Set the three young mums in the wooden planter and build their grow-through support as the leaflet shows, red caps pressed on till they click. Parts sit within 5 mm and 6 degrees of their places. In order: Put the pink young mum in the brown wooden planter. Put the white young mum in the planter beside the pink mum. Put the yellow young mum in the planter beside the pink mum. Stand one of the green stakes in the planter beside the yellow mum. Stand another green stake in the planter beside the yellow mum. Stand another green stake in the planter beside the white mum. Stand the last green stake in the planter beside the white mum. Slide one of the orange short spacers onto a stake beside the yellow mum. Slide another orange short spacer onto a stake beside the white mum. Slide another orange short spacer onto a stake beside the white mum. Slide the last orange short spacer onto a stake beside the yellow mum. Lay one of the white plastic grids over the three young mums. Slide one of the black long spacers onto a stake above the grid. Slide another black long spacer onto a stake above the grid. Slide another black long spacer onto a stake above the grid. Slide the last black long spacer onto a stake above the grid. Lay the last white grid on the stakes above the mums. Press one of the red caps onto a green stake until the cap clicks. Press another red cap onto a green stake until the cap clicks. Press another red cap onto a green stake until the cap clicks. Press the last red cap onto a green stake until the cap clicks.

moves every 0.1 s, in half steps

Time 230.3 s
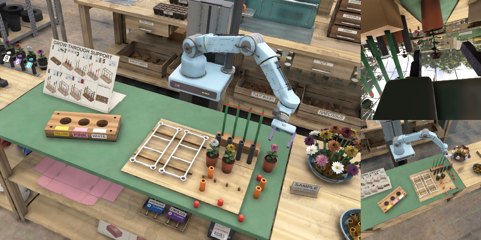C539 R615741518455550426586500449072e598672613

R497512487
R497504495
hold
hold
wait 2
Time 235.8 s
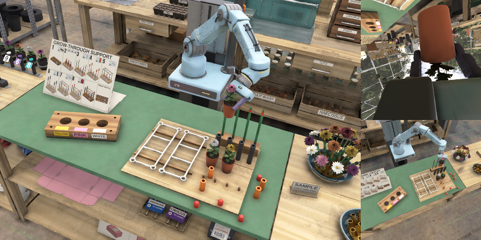C539 R552690520431557455554500416057e566638617

R398512540502522498500
R394514541500522498500
R396516542500522498500
R396518540500522500500
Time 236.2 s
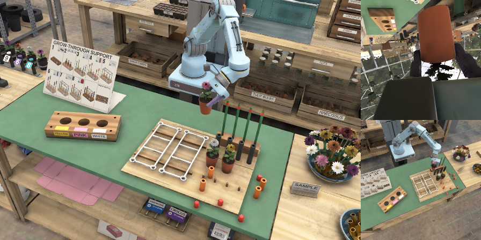C539 R529694529425558468540500408057e557633620

R396520540500522502500
R398520540500524502500
R398522540500524502500
R399524538500522502500
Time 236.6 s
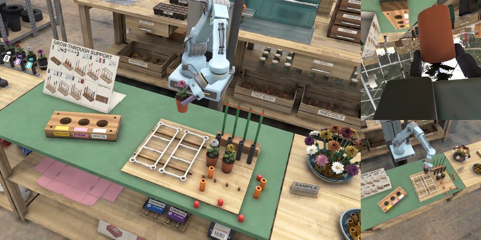C539 R507699538420557481523500403057e550631620

R399524538499524504500
R397524538499524506500
R399526536499524506500
R399528538501524504500
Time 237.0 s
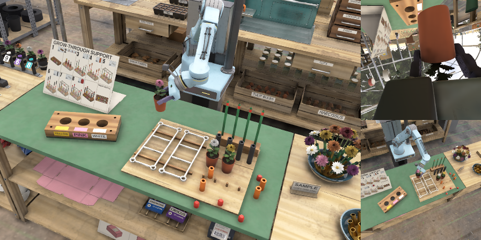C539 R484704546416554496505500400057e544633617

R397528538501524504500
R400530535499524504500
R400530535499522504500
R400530533501522504500
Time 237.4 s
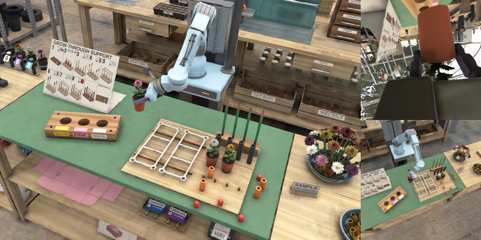C539 R462711554415552511487500401057e535637611

R398530532501522504500
R402534527500518502500
R400536524500514500500
R399536522500510500500
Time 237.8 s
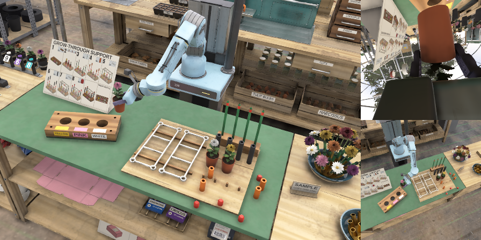C539 R440719560417551522474501403057e523645604

R398538516
R400540508500502502500
R402542500
R410544490
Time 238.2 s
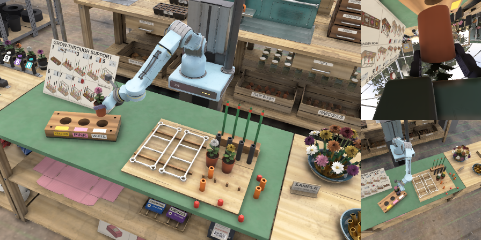C539 R418728562417550524472501404057e509656600

R421540486498498500500
R444530485
R466518488
R485508493
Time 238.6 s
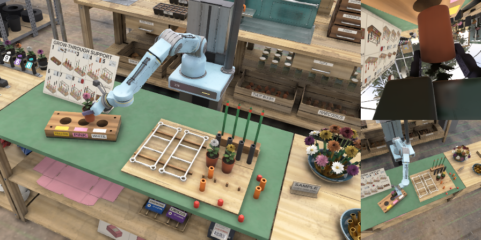C539 R407734559417550523473500404057e499666598

R495502497
hold
R500500498
hold
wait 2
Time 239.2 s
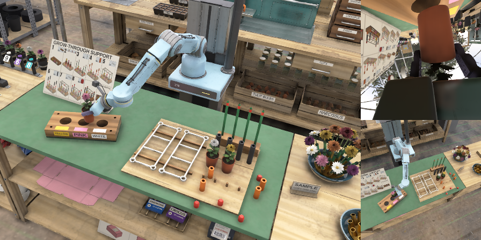C539 R406734559417550523473500404057e498667598

R493504505
R484510509
R470516514
R463522516
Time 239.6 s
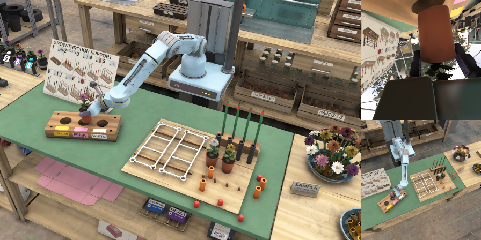C539 R402736561417550523473500404057e496668598

R468524513
R480526508
R493532505
R500538502
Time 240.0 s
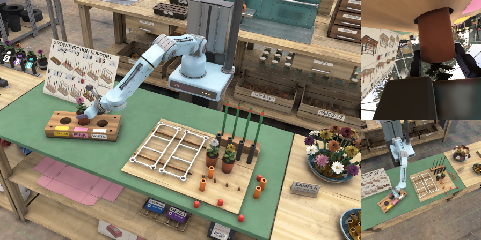C539 R398743563417550523473500404057e492673598

R500542500
R500536498
R500528500
R500518500500500500511
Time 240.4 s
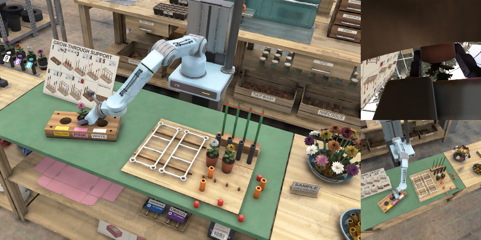C539 R398750563417550523473500404057e492678596

R500508500
hold
hold
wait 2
R512494501
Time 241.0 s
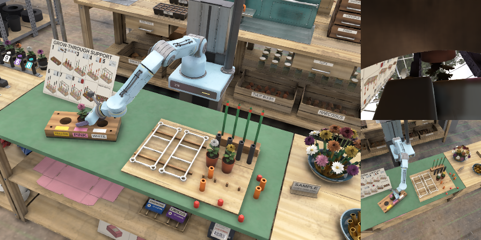C539 R398751563417550523473500404068e492679596

R524486501
R542476495
R555466486e534458502
R571456477499502496500
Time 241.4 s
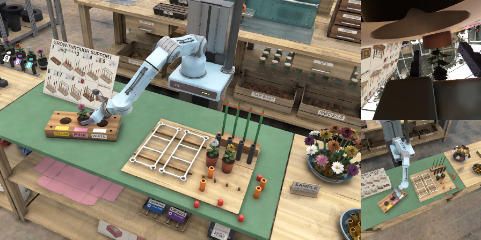C539 R407746561417550523473500404068e498673595

R580452471496502489504
R583454468495502478500
R577456466493504470500
R571460467490506465500
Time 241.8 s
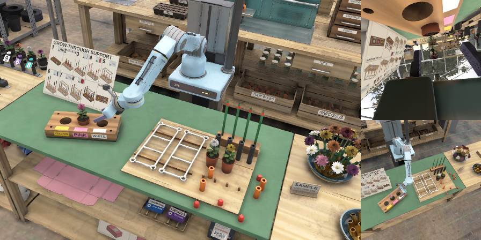C539 R424736555425563522472500404072e503660599

R569464469490506465500
R568466470490506465500
R570464471488506464500
R572464471488504464500
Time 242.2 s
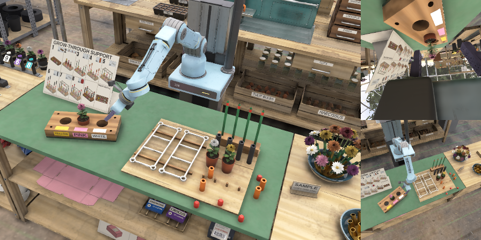C539 R439728548445581519468500405072e503653604

R571464475488504464500
R573466478487506466500
R576468481487506466500
R578468483487506466500
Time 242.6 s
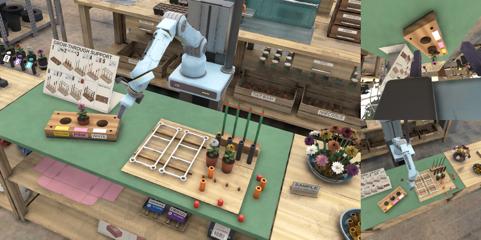C539 R456721543468594512465500407072e502647609

R579472487488504464500
R583474488488504464500
R582478490487506466500
R584484491485506466500
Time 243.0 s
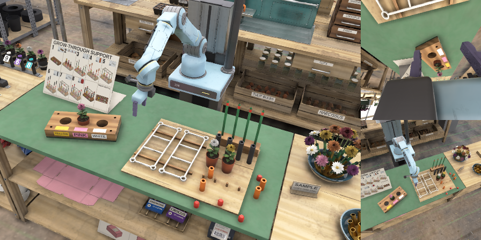C539 R474715540493600503461500408072e502642613

R584490491485504466500
R585498487485504466500
R586506483485506466500
R585512480485506468500
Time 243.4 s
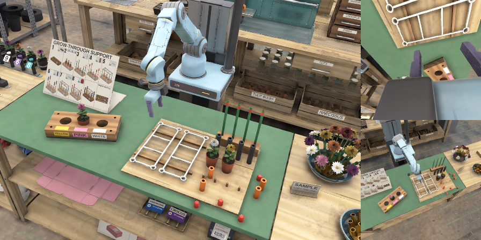C539 R492714537518598491458500409072e501639617

R583518478485506468500
R578526475485504468500
R574532472485504466500
R573536469483506465500
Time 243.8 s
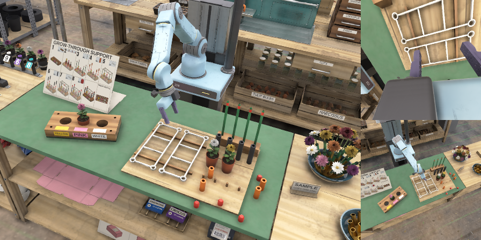C539 R510719532541589480455500411072e497641617

R571540469483506467500
R569542469483506467500
R565542466483504467500
R566544464482504469500
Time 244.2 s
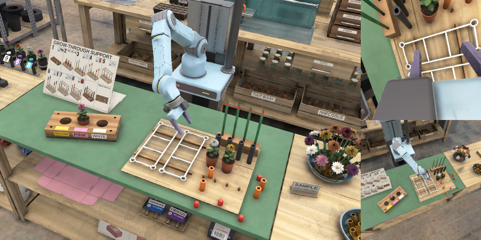C539 R525727525560573468452500412072e490651612

R566546462482506469500
R566550464485506474500
R557550466489504483500
R545536475494502492500
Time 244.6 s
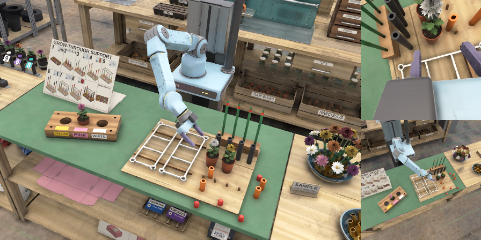C539 R539737517570558459449500414072e484667605

R528524484
R512512492498500498500
hold
R500502500500500500500
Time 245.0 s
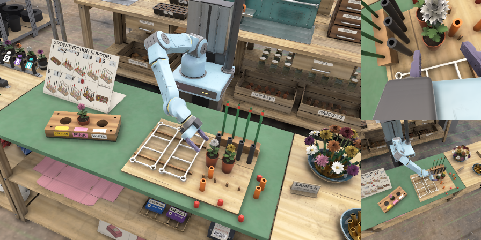C539 R543741515572556458449500414072e484671603

hold
R500500500
hold
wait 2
R507508495
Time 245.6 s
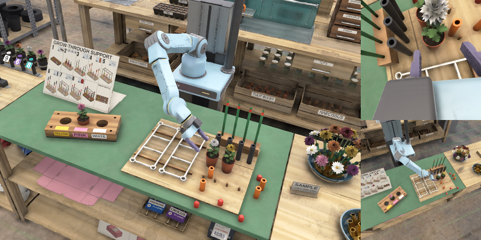C539 R543741515571556458449500414072e484671603

R516516491
R529528482
R538536478
R540536476
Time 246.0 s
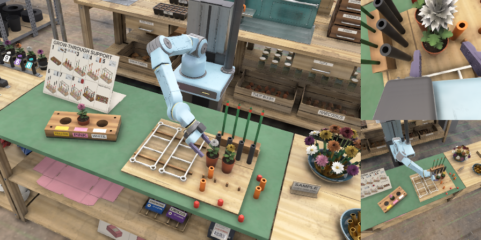C539 R549746511571556458449500414072e488676599

R536530477
R522520483
R513512487
hold
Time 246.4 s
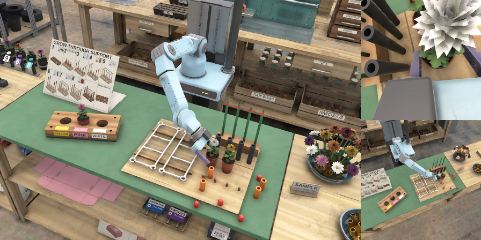C539 R554751507571556458449500414072e493681594

hold
R500500500500500500483
hold
hold
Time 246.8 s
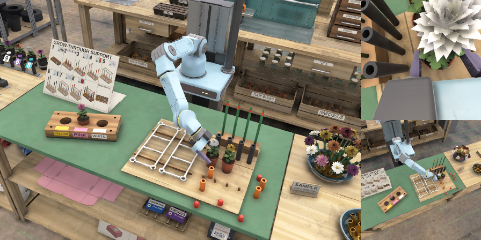C539 R554751507571556458449500414058e493681594

hold
R500498500
R500494500
R500488500500500500497
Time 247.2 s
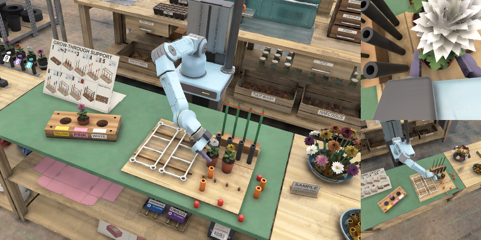C539 R554751507571556458449500414057e493681594

R500478500
R500472500
R500476500
R500484500
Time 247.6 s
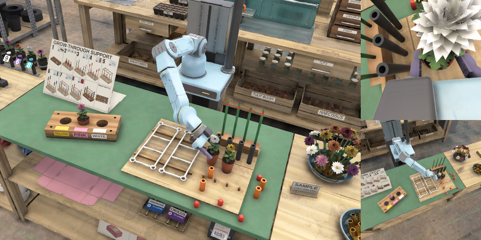C539 R554746507571556458449500414057e494677595

hold
hold
hold
R493490494
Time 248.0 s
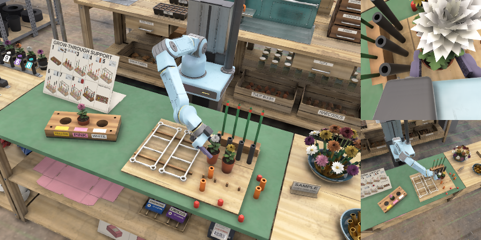C539 R554745507571556458449500414057e494677595

R484478488500504500500
R470460481500510500500
R457448474500518500500
R449444474500528500500
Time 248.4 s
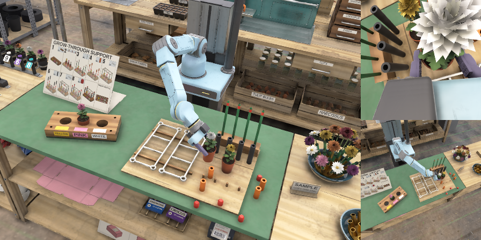C539 R548737503568556453443500418057e494672597

R448450478500536500500
R446458484500538500500
R443466489500538500500
R442470495500536502500
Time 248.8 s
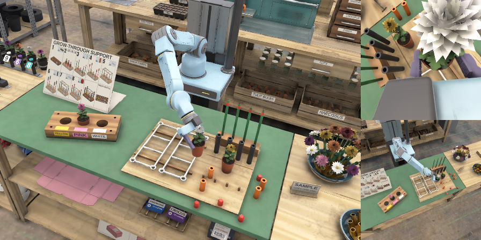C539 R536728499553556436423501437057e492663603

R439474498500536502500
R438480502500538500500
R435484508500538500500
R436488512500536500500
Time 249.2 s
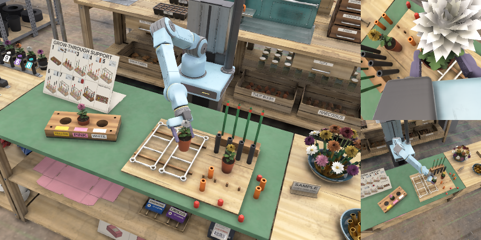C539 R522723500533556424408500461057e490656609

R435490514502538500500
R435494516502538500500
R434496518500536502500e487486522
R432498519500536500500e483490521
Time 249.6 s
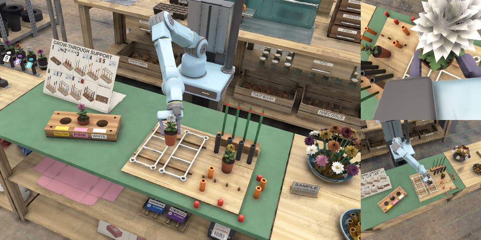C539 R508721503510556418401500488057e488651614

R435500522500536500500e490488518
R437500523500538500500e494488515
R435502524500538500500e499488512
R435502524500538500500e504488509
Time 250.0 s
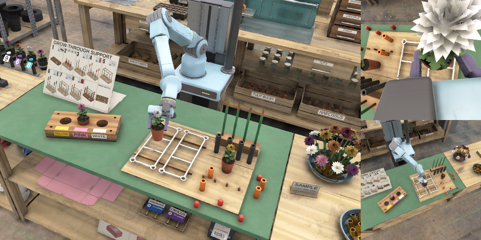C539 R494722509487556419401501516057e486649617

R433502526502538502500e505488505
R436504527502536500500e507490504
R436504527500536500500e508492502
R436506528500538500500e508496500
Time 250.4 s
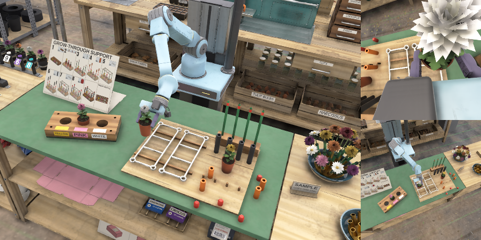C539 R479722514465557426410500543057e487646618

R436506528500538500500e507496497
R438506529500538502500e507500495
R438506529500538502500
R438508529500538500500
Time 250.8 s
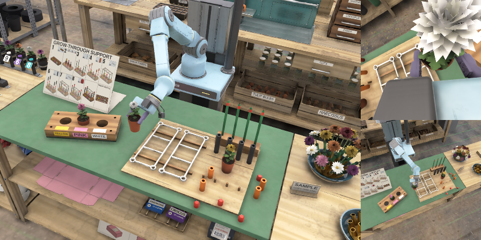C539 R465724521445556439426500567057e488646618

R440506531500536500500
R439508533500536502500
R440508531500538502500
R441510532500538500500e494516488
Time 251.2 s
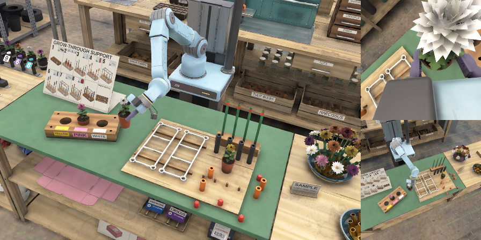C539 R452725528430556456447501585057e489648616

R441510534500538500500
R441510534500538500500
R443510532502536502500
R443512534502536502500
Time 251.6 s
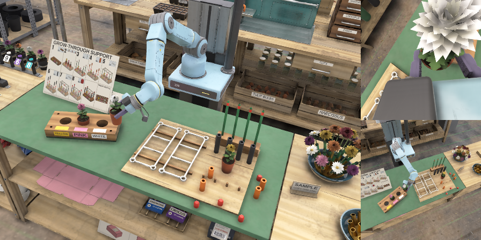C539 R439728536420555478473500596057e488652613

R443512536500536500500
R440518540500534500500
R437522541500528500500e472530496
R450522532500516500500
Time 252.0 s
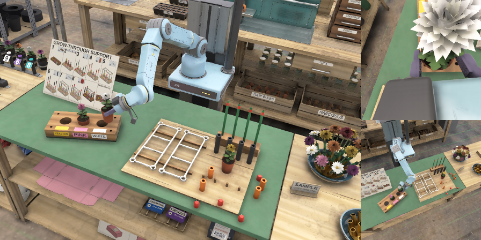C539 R426732544417555498498500600057e484658611

R468514522500508500500
R485508511
hold
R500500502
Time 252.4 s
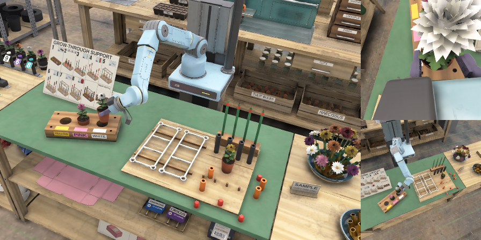C539 R422734547417555501501501600057e482659611

hold
hold
hold
R494506501
R489516504502500500500
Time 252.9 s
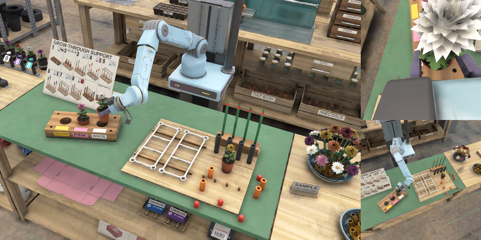C539 R421734547417555501501501600057e482659611

R485528505
R485536503
R491542502
R498542502
